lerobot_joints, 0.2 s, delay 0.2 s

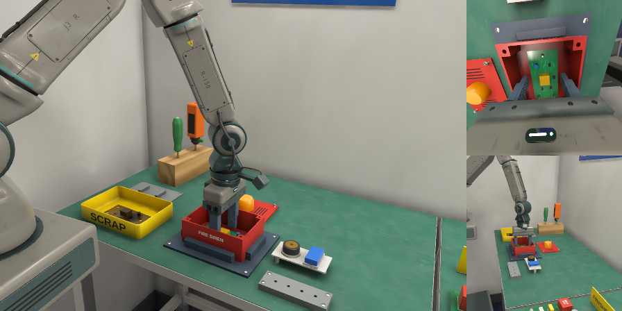R joints 30 40 -11 119 19 23 41, 401 -273 31, 0 0 -100, -99 11 0, 65. Torso joints 548. Base. Camera -272 -551 486, 87 34 -35, 38 -93 4
{"j1.pos": 29.7, "j2.pos": 40.3, "j3.pos": -10.8, "j4.pos": 118.6, "j5.pos": 18.5, "j6.pos": 22.6, "j7.pos": 41.3, "grip.pos": 59, "t1.pos": 547.9, "forward.pos": 0.0, "left.pos": 0.0, "turn_left.pos": 0.0}

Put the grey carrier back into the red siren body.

{"j1.pos": 28.7, "j2.pos": 33.4, "j3.pos": -12.7, "j4.pos": 118.5, "j5.pos": 14.3, "j6.pos": 29.4, "j7.pos": 44.6, "grip.pos": 59, "t1.pos": 547.5, "forward.pos": 0.0, "left.pos": 0.0, "turn_left.pos": 0.0}
